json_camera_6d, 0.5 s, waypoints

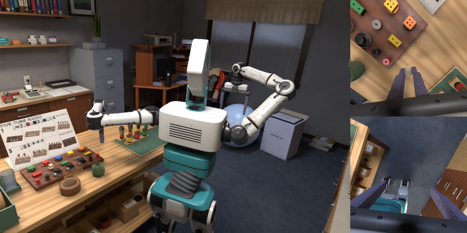R 350 -37 1422, -5 93 37, 91 20 -36, 128. L -497 162 1587, -5 93 37, -18 -38 91, 21. Base. Camera 884, 5 -93 -37
{"right": {"position": [0.350, -0.037, 1.422], "rotation": [0.403, -0.322, 0.857, 0.914, 0.196, -0.356], "gripper": 0.128}, "left": {"position": [-0.497, 0.162, 1.587], "rotation": [-0.982, 0.027, -0.187, -0.183, -0.375, 0.909], "gripper": 0.021}, "base": [0.000, 0.000, 0.000]}

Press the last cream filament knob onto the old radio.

{"right": {"position": [0.350, -0.037, 1.422], "rotation": [0.403, -0.322, 0.857, 0.914, 0.196, -0.356], "gripper": 0.128}, "left": {"position": [-0.611, 0.198, 1.502], "rotation": [-0.978, 0.029, -0.207, -0.203, -0.375, 0.905], "gripper": 0.000}, "base": [0.000, 0.000, 0.000]}
